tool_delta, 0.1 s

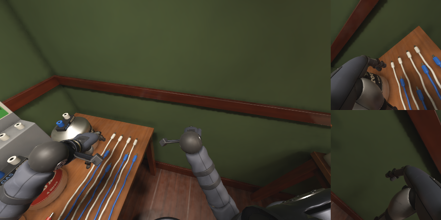R 126 539 344, 24 97 6, 9 -8 99, 96, tips 15 -12 123, 23 106 124, 6 106 125, -10 40 66, -21 39 59. L -292 479 264, -17 98 8, -10 6 -99, 96, tips 15 12 123, 23 -106 124, 6 -106 125, -10 -40 66, -21 -39 60. Base. Camera 680, 0 68 74, 100 0 0

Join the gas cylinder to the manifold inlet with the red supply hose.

R501500500t500500500i500500500r500500500l500500500 L499501500t500500500i500500500r500500500l501501500 B499500534
